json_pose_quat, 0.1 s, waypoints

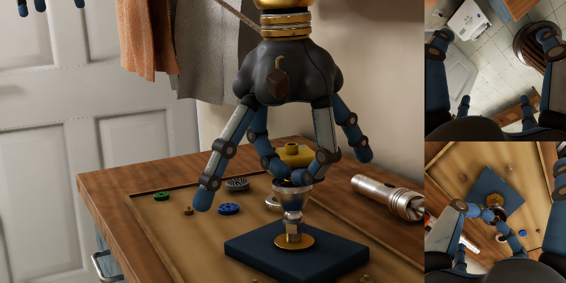R 738 -251 115, 0 0 -100, -36 93 0, 12, tips 0 -16 163, 132 0 168, 0 16 163, -132 0 169. L 382 452 348, 7 -4 -100, 27 -96 5, 195, tips 0 110 179, 110 0 179, 0 -110 179, -110 0 179. Camera 519 -906 355, 18 95 -26, 98 -20 -7
{"right": {"position": [0.738, -0.251, 0.115], "rotation": [0.001, 0.182, -0.983, -0.001], "gripper": 0.012, "thumb": [0.000, -0.016, 0.163], "index": [0.132, 0.000, 0.168], "middle": [0.000, 0.016, 0.163], "ring": [-0.132, 0.000, 0.169]}, "left": {"position": [0.382, 0.452, 0.348], "rotation": [0.022, 0.990, 0.137, 0.030], "gripper": 0.195, "thumb": [0.000, 0.110, 0.179], "index": [0.110, 0.000, 0.179], "middle": [0.000, -0.110, 0.179], "ring": [-0.110, 0.000, 0.179]}}

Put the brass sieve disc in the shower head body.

{"right": {"position": [0.738, -0.250, 0.116], "rotation": [0.000, 0.182, -0.983, 0.001], "gripper": 0.011, "ring": [-0.132, 0.000, 0.168]}, "left": {"rotation": [0.022, 0.990, 0.137, 0.031]}}
